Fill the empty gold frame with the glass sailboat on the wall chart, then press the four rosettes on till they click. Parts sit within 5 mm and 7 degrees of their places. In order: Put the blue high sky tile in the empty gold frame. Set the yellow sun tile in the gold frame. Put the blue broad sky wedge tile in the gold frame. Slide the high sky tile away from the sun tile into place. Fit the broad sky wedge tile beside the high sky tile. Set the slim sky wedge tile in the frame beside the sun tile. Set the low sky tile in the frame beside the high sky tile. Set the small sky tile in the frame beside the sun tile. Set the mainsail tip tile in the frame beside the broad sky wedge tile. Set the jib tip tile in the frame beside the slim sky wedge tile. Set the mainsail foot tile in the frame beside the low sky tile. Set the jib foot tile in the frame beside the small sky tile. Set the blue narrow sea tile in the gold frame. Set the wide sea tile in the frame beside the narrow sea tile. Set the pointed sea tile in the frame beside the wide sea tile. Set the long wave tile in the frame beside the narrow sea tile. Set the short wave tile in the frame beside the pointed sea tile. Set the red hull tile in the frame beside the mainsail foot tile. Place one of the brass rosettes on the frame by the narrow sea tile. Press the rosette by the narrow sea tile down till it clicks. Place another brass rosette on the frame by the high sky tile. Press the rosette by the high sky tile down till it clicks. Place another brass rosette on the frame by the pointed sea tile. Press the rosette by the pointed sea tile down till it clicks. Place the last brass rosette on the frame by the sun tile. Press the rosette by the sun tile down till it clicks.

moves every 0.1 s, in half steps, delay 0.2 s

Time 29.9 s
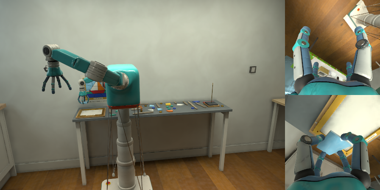C515 R337654765500600500507500400048t500466623i536500623m500527623r466500623e402577787 L374563529501600500486500599126t500573623i573500623m500427623r427500623e438536507

Rt500509498i484502496m502486495r514502496
R505502503i484502496m502486495r514502496 B500500500
R513512512i484502496m502486495r514502496
R524526525500502500500i484502496m502486495r514502496
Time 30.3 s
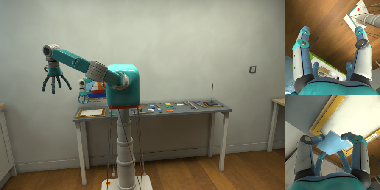C515 R337654765500600500507500400048t500466623i536500623m500527623r466500623e402577787 L374563529501600500486500599126t500573623i573500623m500427623r427500623e438536507

R538544537500504500500i484502496m502486495r514502496
R542550540500504500500i484502496m502486495r514502496
R536540533i484502496m502486495r514502496
R520522520500502500500i484502496m502486495r514503496
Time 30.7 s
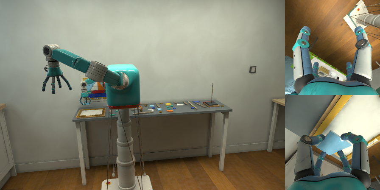C515 R343661771500600500505500400048t500466623i536500623m500527623r466500623e407578789 L374563529501600500486500599126t500573623i573500623m500427623r427500623e438536507

R509508509i484502496m502486495r513503496
Ri484503496m502486495r513503496
Ri484503496m502486495r513503496
Ri484503496m502486495r513503496
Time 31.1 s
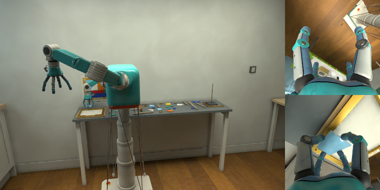C515 R347666775500600500504500400048t500466623i536500623m500527623r466500623e409578789 L374563529501600500486500599126t500573623i573500623m500427623r427500623e438536507

Ri484503496m502486495r513503496
Ri484503496m502486495r513503496
Ri484503496m502486495r513503496
R500496500i484503496m502486495r513503497
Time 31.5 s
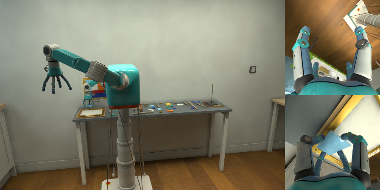C515 R347666775500600500504500400048t500466623i536500623m500527623r466500623e409578789 L374563529501600500486500599126t500573623i573500623m500427623r427500623e438536507

R505498489i484503496m502486495r513503497
R513504468500496500500i484503496m502486495r513503497
R519516457500494500500i484503496m502486495r514503496
R517528458i484503496m502486495r514503496
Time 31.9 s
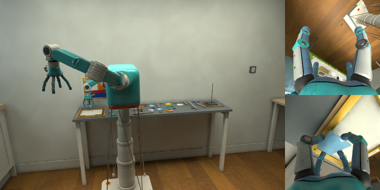C515 R348667772500600500505500400048t500466623i536500623m500527623r466500623e409579789 L374563529501600500486500599126t500573623i573500623m500427623r427500623e438536507

R513536472500498500500i484503496m502486495r514503496
R507540487i484503496m502486495r513503496
R504536498i484503496m502486495r513503496
R502524501i484503496m502486495r513503497
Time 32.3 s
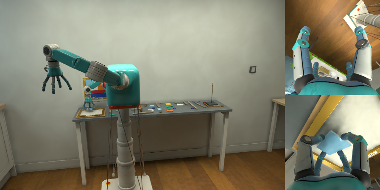C515 R350674766501600500507500400048t500466623i536500623m500527623r466500623e408584788 L374563529501600500486500599126t500573623i573500623m500427623r427500623e438536507

R502510501i484503496m502486495r513503497
R500502500i484503496m502486495r513503497
Ri484503496m502486495r513503497
Ri484503496m502486495r513503497
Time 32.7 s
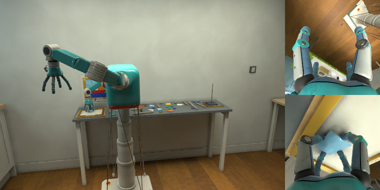C515 R350678766500600500507500400048t500466623i536500623m500527623r466500623e408586787 L375563529501600500486500599126t500573623i573500623m500427623r427500623e438536507

Ri484503496m502486495r513503497
Ri484503496m503486495r513503497
Ri484503496m503486495r513503497
Ri484503496m503486495r513503497
Ri484503496m503486495r513503497
Rt500505499i491502498m501492497r507502498
Rt500501500i499500500m500499500r501500500
Rt500499500i501500500m500501500r499500500
Rt500497500i502500500m500503500r497500500
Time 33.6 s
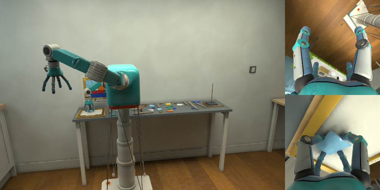C515 R350678766500600500507500400049t500465623i537500623m500528623r466500623e408587787 L375563529501600500486500599126t500573623i573500623m500427623r427500623e438536507

Rt500496500i503500500m500504500r496500500
Ri503500500m500504500r496500500
Rt500499500m500504500r496500500
Ri499500500r496500500
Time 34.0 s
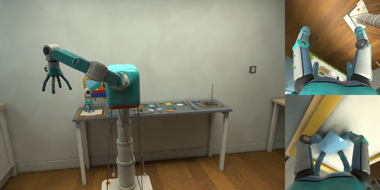C515 R350678766500600500507500400056t500461623i540500623m500531623r463500623e408587787 L375563529501600500486500599126t500573623i573500623m500427623r427500623e438536507

R502498501502500501500m500503500
R503496500505500506500
R503494500511500513500r500500501
R504492498514500518500
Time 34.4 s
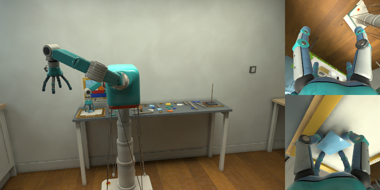C515 R350678766499600501507501400059t500461623i540500623m500533623r460500623e408587787 L374563529501600500486500599126t500573623i573500623m500427623r427500623e438536507

R502490501514500518500m500499500r501500500
R497490505512500514500
R489494512507498510500m500504500
R484496518504498505500
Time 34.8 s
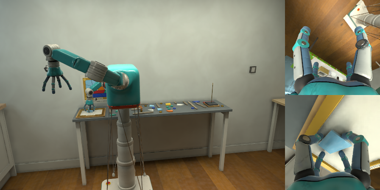C515 R350677766488599511507512401060t500461623i539500623m500534623r460500623e410585789 L375563529501600500486500599126t500573623i573500623m500427623r427500623e438536507

R481498523502500501500
R481498523
R483498520
R488496513
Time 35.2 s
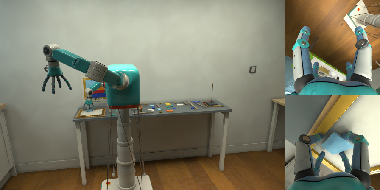C515 R346676771485598514507515401063t500461623i539500623m500538623r461500623e410585788 L374563529501600500486500599126t500573623i573500623m500427623r427500623e438536507

R494498508
R499498504
R500498503
hold
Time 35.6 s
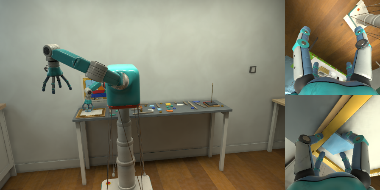C515 R344676773485598513507515401064t500461623i539500623m500539623r461500623e409585788 L375563529501600500486500599126t500573623i573500623m500427623r427500623e438536507

hold
Rm500498500
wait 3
R503498502500502500500m500498501
R503498502500504500500
Rm500497500
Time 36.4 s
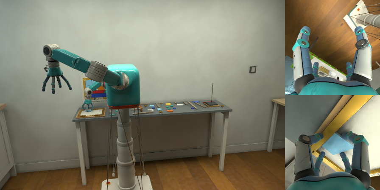C515 R344676773485598514507515401065t500461623i539500623m500539623r461500623e409585788 L374563529501600500486500599126t500573623i573500623m500427623r427500623e438536507

R502498501500502500500
hold
Rm500496500
hold
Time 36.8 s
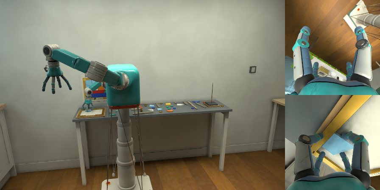C515 R344676773485598514504514401065t500461623i539500623m500539623r461500623e409585788 L374563529501600500486500599126t500573623i573500623m500427623r427500623e438536507

hold
R509480501t500499500i501500500m500498499
R518462503498498499500r499500500
R538448515495496494500m500499499
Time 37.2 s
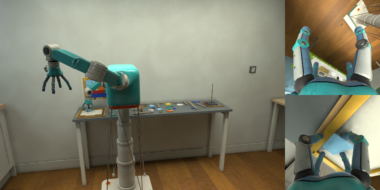C515 R344676773485598514504514401064t500461623i539500623m500539624r461500623e410584789 L374563529501600500486500599126t500573623i573500623m500427623r427500623e438536507

R560448526491492489500m500501500
R584466538487488483500m500502500
R593488542484486481500m500502500
R574498534486490485500m500502500
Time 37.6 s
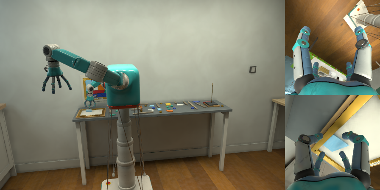C515 R352667776489599510508511401064t500460623i540500623m500537623r460500623e414574792 L374563529501600500486500599126t500573623i573500623m500427623r427500623e438536507

R548500522493494490500
R523498512
R508498503
hold
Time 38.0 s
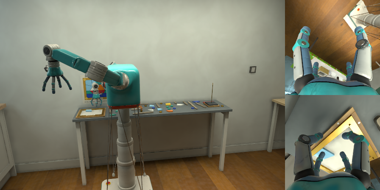C515 R369666783500600501517501401066t500460623i540500623m500540623r460500623e421563794 L375563529501600500486500599126t500573623i573500623m500427623r427500623e438536507

hold
hold
B497500500
B492500500
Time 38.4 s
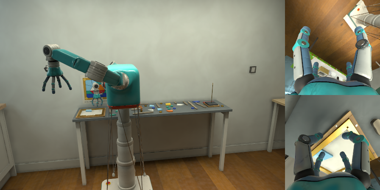C515 R369666783500600501517501401066t500460623i540500623m500540623r460500623e421564794 L375563529501600500486500599126t500573623i573500623m500427623r427500623e438536507

B487500500
B481500499
B475500499
B470500499
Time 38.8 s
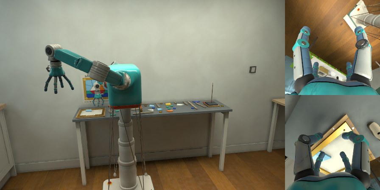C515 R373666784500600501517501401066t500460623i540500623m500540623r460500623e424564795 L379563530501600500486500599126t500573623i573500623m500427623r427500623e441536508

B465500499
B459500498
B454500498
B450500497
